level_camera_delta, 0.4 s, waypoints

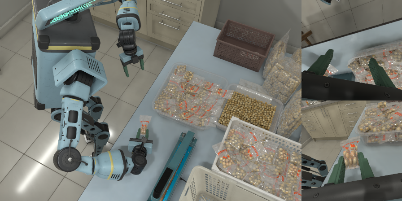R -40 1300 668, 11 32 94, 99 1 -12, 28. L -86 1182 962, 13 97 -21, 86 0 52, 80. Camera 2179, 0 84 55, 100 0 0

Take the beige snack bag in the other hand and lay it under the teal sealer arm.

R505499421499543501499 L497487520502497502500
